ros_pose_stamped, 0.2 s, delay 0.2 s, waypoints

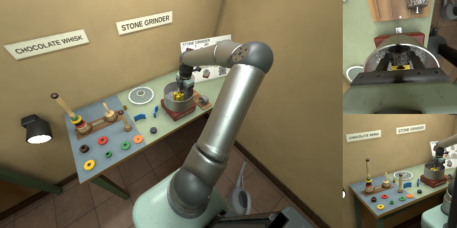R 481 -307 119, 0 0 -100, -100 -1 0, 58. Camera -4 108 700, 52 -35 -78, -55 -83 0
pose: {position: {x: 0.4814, y: -0.3073, z: 0.1188}, orientation: {x: -0.710, y: 0.704, z: 0.001, w: 0.001}}
gripper: {position: 0.0576}

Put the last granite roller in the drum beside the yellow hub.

pose: {position: {x: 0.4808, y: -0.3068, z: 0.1320}, orientation: {x: -0.710, y: 0.704, z: 0.001, w: 0.001}}
gripper: {position: 0.0700}
